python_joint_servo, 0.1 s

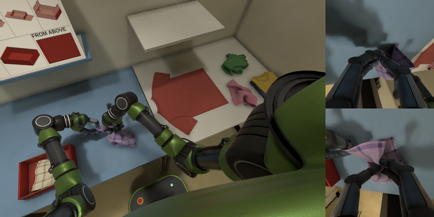R joints -25 9 99 44 -83 117, 482 74 93, 5 17 -98, 4 -99 -17, 0, tips 0 -6 143, 12 6 145, -12 7 145. L joints 12 13 86 64 -99 112, 526 157 75, -14 -43 -89, 31 -87 37, 0, tips 0 3 146, 12 -5 147, -12 -5 147. Torso joints 653. Base. Camera 95 -26 842, 46 -21 -86, -41 -91 0
right.servo_j([-0.445, 0.160, 1.729, 0.761, -1.454, 2.036])
right.gripper.move(0.000)
right.move_thumb(0.000, -0.006, 0.143)
right.move_index(0.012, 0.006, 0.145)
right.move_middle(-0.012, 0.007, 0.145)
left.servo_j([0.204, 0.220, 1.495, 1.124, -1.722, 1.948])
left.gripper.move(0.000)
left.move_thumb(0.000, 0.003, 0.146)
left.move_index(0.012, -0.005, 0.147)
left.move_middle(-0.012, -0.005, 0.147)
torso.move(0.653)
base.move(0.000, 0.000, 0.000)

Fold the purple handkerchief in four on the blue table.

right.servo_j([-0.442, 0.161, 1.725, 0.769, -1.450, 2.035])
right.move_thumb(0.000, 0.003, 0.139)
right.move_index(0.012, -0.003, 0.141)
right.move_middle(-0.012, -0.003, 0.141)
left.servo_j([0.206, 0.219, 1.493, 1.126, -1.721, 1.942])
left.move_thumb(0.000, -0.023, 0.129)
left.move_index(0.012, 0.018, 0.135)
left.move_middle(-0.012, 0.016, 0.136)
